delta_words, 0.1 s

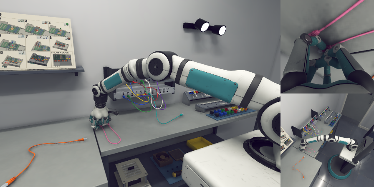R -239 444 814, -12 97 19, -85 0 -52, 22, tips 0 -18 132, -14 5 115, 12 16 133, -12 16 133, 20 7 90. Base. Camera 1308, 0 27 96, 100 -2 0

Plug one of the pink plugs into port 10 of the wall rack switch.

R right 1 down 1 tipaway 0 close 8t500502502i496501492m495493501r505493501l499500503 B500500500
